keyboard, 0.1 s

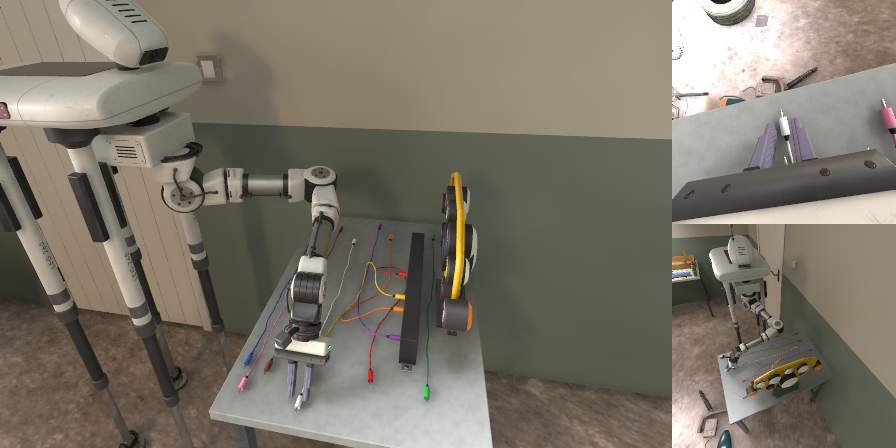R -102 739 558, -12 86 -50, -97 0 24, 22. Base. Camera 1517, -2 50 86, 100 3 0

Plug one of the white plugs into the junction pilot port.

> a1 f5 x5
